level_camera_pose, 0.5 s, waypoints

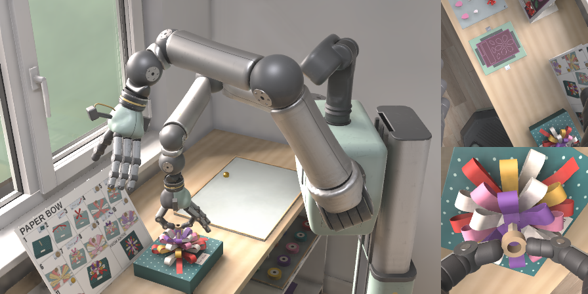R -136 1030 1491, 4 100 0, 100 -4 6, 18, tips 0 -19 128, 23 91 138, 0 16 131, -23 90 138. L -249 617 1124, -37 90 -22, -52 0 85, 126, tips 0 76 145, 23 -74 147, 0 -74 147, -23 -74 147. Base. Camera 1167, 0 45 89, 100 1 0
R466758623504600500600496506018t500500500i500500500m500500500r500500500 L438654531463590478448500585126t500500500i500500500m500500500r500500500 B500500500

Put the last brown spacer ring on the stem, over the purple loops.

R466762622506600500600494506003t500502500i500499500m500497499
